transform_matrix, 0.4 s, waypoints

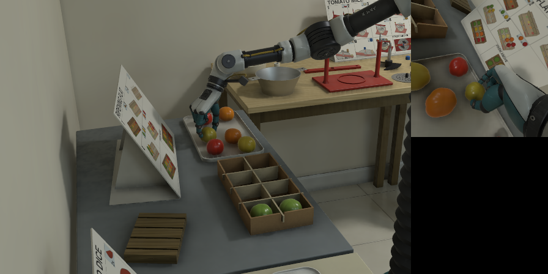R 441 -654 44, 0 0 -100, 100 2 0, 28, tips 15 16 124, 15 74 125, 6 45 63, -10 43 56, -22 42 51. Base. Camera 1482 531 749, -60 -69 -42, -74 67 -5
matrix: -0.016 1.000 0.003 0.441 1.000 0.016 0.000 -0.654 0.000 0.003 -1.000 0.044; gripper: 0.028; thumb: 0.015 0.016 0.124; index: 0.015 0.074 0.125; middle: 0.006 0.045 0.063; ring: -0.010 0.043 0.056; little: -0.022 0.042 0.051
base: 0.000 0.000 0.000

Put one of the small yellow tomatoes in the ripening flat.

matrix: -0.015 1.000 0.003 0.443 1.000 0.015 0.000 -0.651 0.000 0.003 -1.000 0.087; gripper: 0.012; thumb: 0.015 0.027 0.123; index: 0.016 0.063 0.123; middle: 0.006 0.045 0.062; little: -0.021 0.042 0.051
